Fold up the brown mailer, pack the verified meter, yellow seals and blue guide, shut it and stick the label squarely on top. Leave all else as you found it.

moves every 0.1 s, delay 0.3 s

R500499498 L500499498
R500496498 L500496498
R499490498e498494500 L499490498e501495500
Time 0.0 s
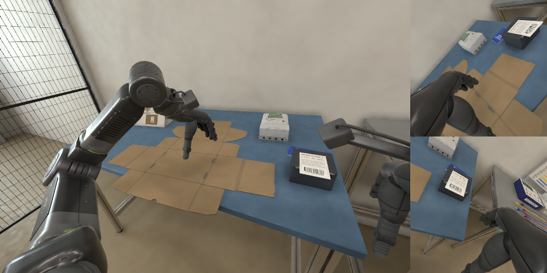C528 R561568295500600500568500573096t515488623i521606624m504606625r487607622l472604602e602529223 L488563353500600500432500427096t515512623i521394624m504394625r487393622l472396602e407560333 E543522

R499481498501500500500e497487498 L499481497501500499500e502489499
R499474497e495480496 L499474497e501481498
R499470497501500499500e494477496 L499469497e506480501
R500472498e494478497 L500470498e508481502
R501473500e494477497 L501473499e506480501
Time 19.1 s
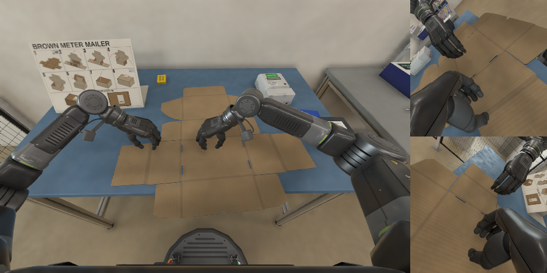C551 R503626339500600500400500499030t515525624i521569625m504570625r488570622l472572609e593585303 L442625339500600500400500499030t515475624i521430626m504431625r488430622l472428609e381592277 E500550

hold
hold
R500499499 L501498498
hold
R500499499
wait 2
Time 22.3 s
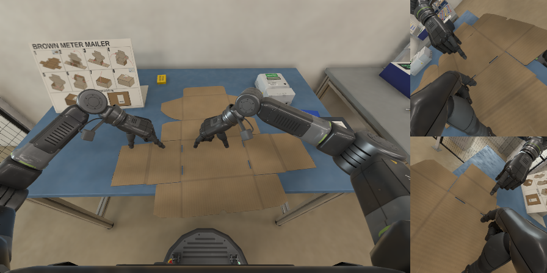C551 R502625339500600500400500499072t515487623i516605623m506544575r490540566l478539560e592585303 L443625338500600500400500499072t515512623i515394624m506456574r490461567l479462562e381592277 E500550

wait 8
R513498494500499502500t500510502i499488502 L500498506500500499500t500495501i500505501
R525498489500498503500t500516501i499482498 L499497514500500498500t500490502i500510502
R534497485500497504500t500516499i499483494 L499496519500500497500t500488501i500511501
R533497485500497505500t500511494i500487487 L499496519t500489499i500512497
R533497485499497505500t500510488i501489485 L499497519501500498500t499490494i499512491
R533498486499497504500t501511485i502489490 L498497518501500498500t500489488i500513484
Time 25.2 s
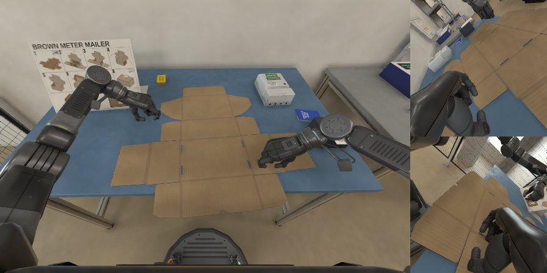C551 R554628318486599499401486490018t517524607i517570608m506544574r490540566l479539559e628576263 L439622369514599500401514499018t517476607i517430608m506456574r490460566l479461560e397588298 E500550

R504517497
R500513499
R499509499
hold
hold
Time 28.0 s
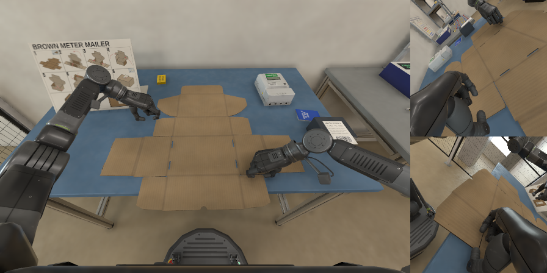C551 R544639315486599499401486490019t517523606i517570608m506544574r490540566l479539560e626581265 L439622369514599500401514499018t517476607i517430608m506456574r490460566l479461560e397588298 E500550

R503496499500504500500t499502499 L501506499
R505492499500508500500 L502513499500499500500
R499483504500507499500 L502518498
R487476510500503498500t500500501 L502517497
R469476519501501496500t501499501 L502516498
R455481524500500493500 L501515499
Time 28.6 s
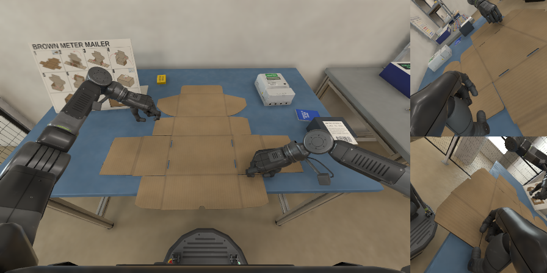C551 R545638315486599499401486495017t516524606i517570608m506544574r490540566l479539560e626580264 L440624369514599500401514499018t517476607i517430608m506456574r490460566l479461560e398589298 E500550

R447485526500500492500 L500513499
R446487526500500493500e458509555 L499512499
R445492525501500495500e455506551 L500511499
R445496523501500496500 L500509498
R445502521 L500507498
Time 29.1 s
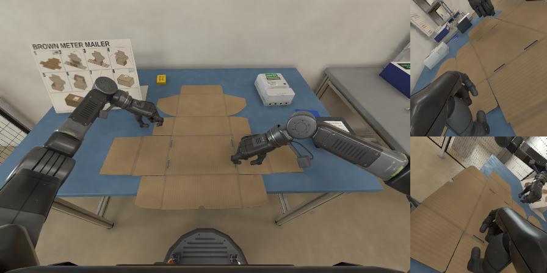C551 R530629324494600499400494498018t517524607i517570608m506544574r490540566l479539560e617584280 L440632369514599500401514499018t517476607i517430608m506456574r490460566l479461560e399592296 E500550

R446506520 L500504499
R453513517
R463519513 L501501499
R480524507 L501501499
R493525502 L501501499
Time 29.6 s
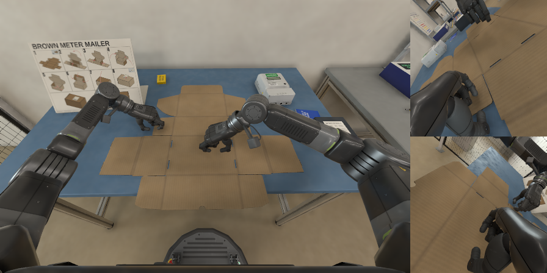C551 R504628335500600500400500498018t517524607i517570608m506544574r490540566l479539560e594587301 L441637368514599500401514498018t517476607i517430608m506456574r490460566l479461560e400594296 E500550

R501520499 L501501499
R502516498 L502501499
R501513499 L501502499
R502516499 L500502499
R502516499
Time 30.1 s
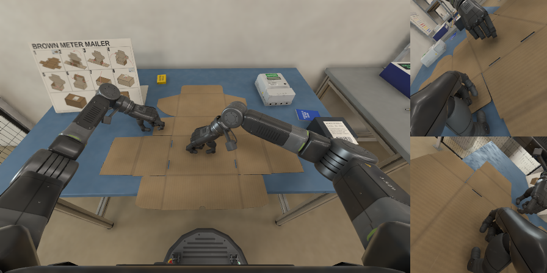C551 R494639339500600500400500498018t517524607i517570608m506544574r490540566l479539560e584593303 L441638368514599500401514499018t517476607i517430608m506456574r490460566l479461560e400594296 E500550

hold
Ri500501502 L500500501
Rt500502501i500498501m500500499r500500499l500500499
Rt500505500i500496500m500500497r500500497l500500497
Rt500507500i500494500l501500497
Rm500500497r500500497
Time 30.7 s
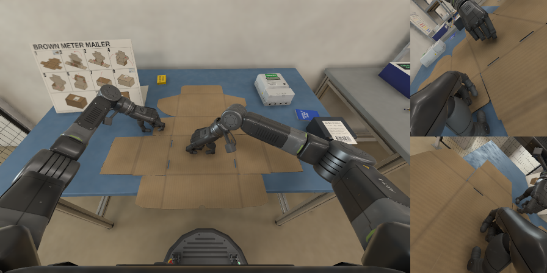C551 R493640340499600501400499498018t517524605i517570606m506544574r490540566l479539560e584593304 L441639369514599500401514499018t517476607i517430608m506456574r490460566l479461560e401595297 E500550

Rt500505501m500500497r500500497l501501498 L500500502t500501500
Rt500502502m500500497l501500498 L501500502
Rt501500502i500499502m500500497r500500497l500500498
Rt501499502i500500502m500500497r500500497l500500498 Lt500501500
Rt500498503m500500497r500501498
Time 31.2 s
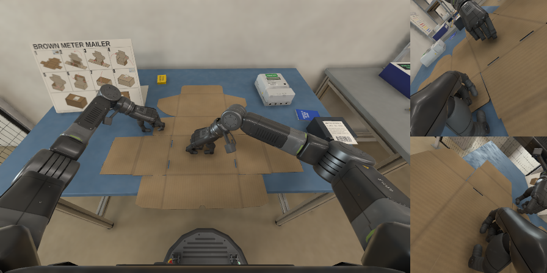C551 R493640340499600501400499498012t517528603i518567605m506544570r490540562l479540556e584594304 L441639369514599500401514498018t517476606i517430608m506456574r490460566l479461560e401594297 E500550

Rt500497503i499501503m500500499l500501499
Rt500496503i499502503m500500501r499501501l500500501
Rm500500503r499500502l500500502 L501501501
Rm500500504r500500503l500499503 L501502501
Rr500500503
Rm500500503l501500502 Lt499500501
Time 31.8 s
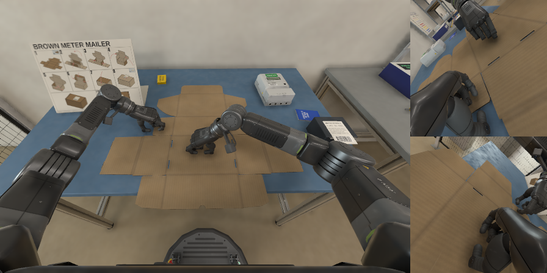C551 R493640340498600501400498498012t517528603i518567605m506544567r490541560l479540554e584594304 L441639369514599500401514499018t517477606i517430608m506456574r490460566l479461560e401594297 E500550

Rr500500502
Rt500496503l500500501
Rm500500501l500500501
Ri499503503r500500501 L502500501t499500501
L504499501
L507499501t499500501
L509499501
Rm500500501 L509500500
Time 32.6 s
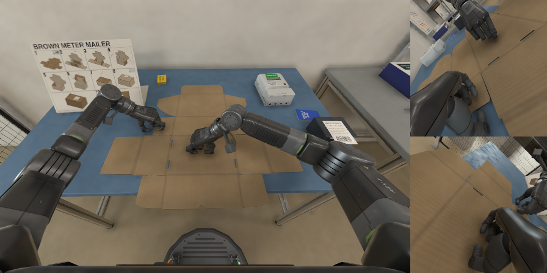C551 R493640340498600501400498498012t517528603i518567605m506543572r490541564l479540558e584594304 L441639369514599501401514498018t517476606i517430608m506456574r490460566l479461560e401594297 E500550

L508500500
L508500500
L510500500
L509498500t501498499
L508495500
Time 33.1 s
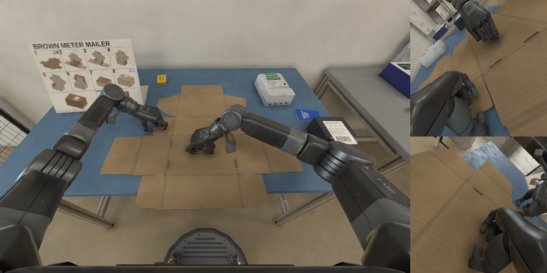C551 R493640340498600501400498498012t517528603i518567605m506543573r490541564l479540558e584594304 L444639369514599500401514498019t516477607i517430608m506456574r490460566l479461560e402595297 E500550

L508490500t501496497
L508484500t501494497e497494502
L510481500500500498500t501493496e497493502
L513480500500500497500t501492496
L517479499500501496500t500492496
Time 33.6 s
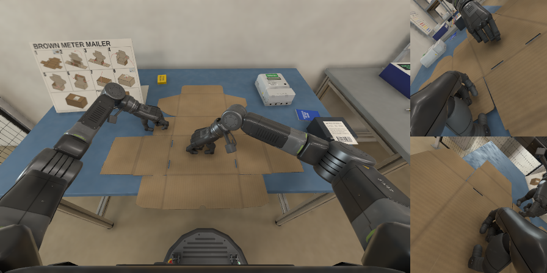C551 R493640340499600501400499498012t517528603i518566604m506543573r490541564l479540558e585594303 L445637369513599500401513498022t517481609i517430608m506456574r490460566l479461560e403595297 E500550

L521477499500501494500t500491496
L528476500500501490500t500490496
L534477500499501485500t501491496
L540483500499501482500t501492497
L543491500499500481500t501495499
